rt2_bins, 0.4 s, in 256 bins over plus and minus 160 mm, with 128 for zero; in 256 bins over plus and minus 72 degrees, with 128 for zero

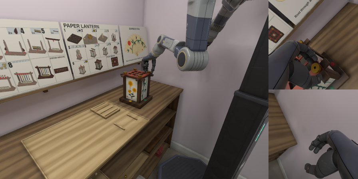R 303 -199 328, 0 0 -100, 83 -56 0, 34, tips 15 23 125, 24 71 126, 6 71 125, -10 40 67, -21 39 60. L 456 113 231, 0 0 -100, -99 -16 0, 34, tips 16 -22 125, 24 -71 125, 6 -71 125, -10 -41 65, -22 -41 57. Base. Camera -256 693 498, 76 -49 -41, -53 -85 3

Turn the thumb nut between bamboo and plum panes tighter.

0 128 128 128 128 128 128 165 128 128 128 128 128 128 128 128 128 128 128 128 128 128 128 128 128 128 128 128 128 208 128 124 128 128 133 128 128 132 128 128 128 128 128 129 129 128 128 128
